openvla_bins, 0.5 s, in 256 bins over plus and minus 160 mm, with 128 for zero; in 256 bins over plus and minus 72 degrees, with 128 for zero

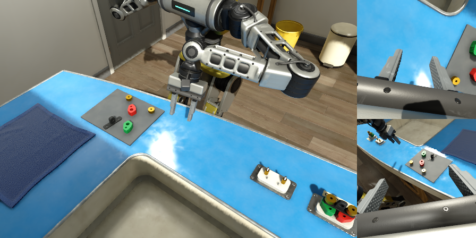R -256 -477 983, 23 93 -30, -97 19 -17, 110. L 9 -17 826, -18 85 49, -91 -33 25, 50. Base. Camera 688, -3 -70 -72

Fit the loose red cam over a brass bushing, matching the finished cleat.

128 128 128 128 128 128 255 51 95 166 126 143 139 117 128 128 128
